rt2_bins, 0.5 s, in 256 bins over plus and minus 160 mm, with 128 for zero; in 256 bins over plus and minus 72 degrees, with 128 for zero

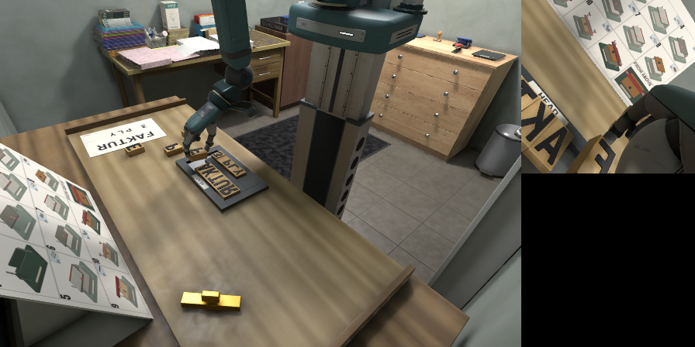R 497 -105 75, 13 -16 -98, 99 -9 15, 31, tips 15 13 124, 15 74 125, 7 44 65. Camera 894 470 534, -60 -51 -62, -67 74 4

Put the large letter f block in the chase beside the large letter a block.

0 129 129 122 126 130 130 213 128 128 128 128 128 128 128 128 128
